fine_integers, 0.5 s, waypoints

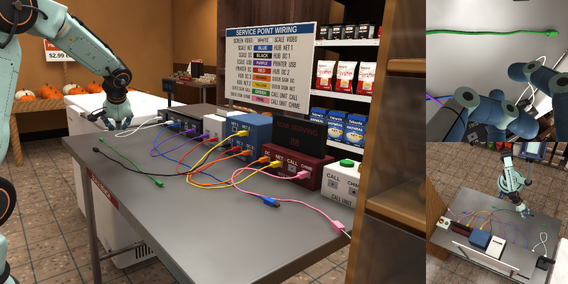R 400 315 887, 18 57 -80, 23 77 59, 31, tips 0 28 102, 18 11 147, -19 10 147. Base. Camera 31 -738 1153, 57 77 -28, 81 -59 1
40032,31456,88651,4247,28598,9402,3113,0,2847,10236,1796,1096,14657,-1852,1028,14691,0,0,0

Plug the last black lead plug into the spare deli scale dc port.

34150,35703,85687,-994,30054,9831,3104,0,2841,10236,1806,1096,14653,-1848,1018,14695,-3,7,-1
